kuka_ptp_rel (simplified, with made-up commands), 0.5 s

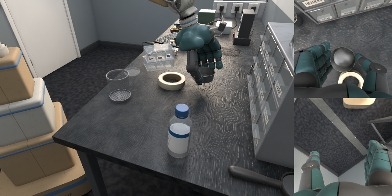R joints 56 16 61 18 -115 -81, 662 -241 297, 0 0 -100, 0 100 0, 156, tips 0 -96 181, 43 93 184, 14 93 184, -14 93 184, -43 93 184. L joints 10 54 54 -134 56 -79, 453 766 74, 27 28 -92, 56 -82 -8, 77, tips 0 52 180, 43 -50 184, 14 -50 184, -14 -50 184, -43 -50 184. Torso joints 614. Camera 952 325 402, -76 31 -58, 40 92 -3

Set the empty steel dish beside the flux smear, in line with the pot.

L: PTP_REL {A1 -4.97, A2 -0.41, A3 15.17, A4 -1.23, A5 4.36, A6 0.21}
L: GRIP(62.4)
